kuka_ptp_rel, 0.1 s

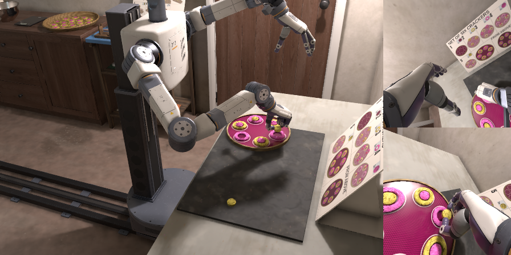R joints 54 34 -59 100 52 -68 16, 576 -72 47, 0 0 -100, 76 64 0, 14, tips 17 26 107, 18 66 108, 6 45 63, -10 43 55, -22 42 51. L joints 113 14 -85 82 76 -90 67, 599 -16 356, 0 0 -100, -100 0 0, 96, tips 15 12 123, 21 -106 124, 4 -106 125, -13 -107 122, -28 -104 102. Torso joints 641. Base. Camera 781 -1353 894, -35 76 -54, 92 38 -6

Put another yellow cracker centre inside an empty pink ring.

R: PTP_REL {A1 -0.27, A2 -0.03, A3 -0.10, A4 -0.15, A5 -0.23, A6 0.31, A7 -0.07}
R: GRIP(0.0)
